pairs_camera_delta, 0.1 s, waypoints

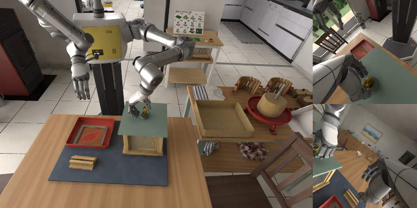R -334 -45 828, 3 92 40, 27 38 -89, 39, tips 14 23 134, 25 78 135, 7 78 135, -12 79 132. L -69 40 870, 24 75 62, 96 -12 -24, 40, tips 14 -22 134, 25 -78 135, 7 -78 135, -11 -79 131. Base. Camera 859, 6 -75 -66

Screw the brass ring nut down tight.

R: position x=+0 y=+0 z=+0 rotation rx=+0.1 ry=+0.0 rz=+0.1 grip=-1 thumb thumb_x=+0 thumb_y=+0 thumb_z=+0 index index_x=+0 index_y=+0 index_z=+0 middle middle_x=+0 middle_y=+1 middle_z=+0 ring ring_x=+0 ring_y=+0 ring_z=+0 | L: position x=-18 y=+6 z=-8 rotation rx=+0.4 ry=-3.4 rz=-4.7 grip=-1 thumb thumb_x=+0 thumb_y=+0 thumb_z=+0 index index_x=+0 index_y=+0 index_z=+0 middle middle_x=+0 middle_y=+0 middle_z=+0 ring ring_x=+0 ring_y=+0 ring_z=+0 | base forward=+0 left=+0 turn_left=+0.0
